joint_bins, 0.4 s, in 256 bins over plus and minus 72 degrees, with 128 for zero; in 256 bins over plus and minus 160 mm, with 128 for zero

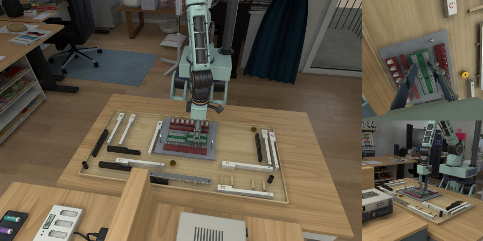R joints 10 33 16 119 -18 30 -69, 449 30 61, 0 0 -100, 100 -1 0, 43. Torso joints 320. Base. Camera 1150 57 779, -73 -10 -68, -14 99 0

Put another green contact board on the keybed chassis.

128 128 128 128 128 128 128 62 128 128 128 128
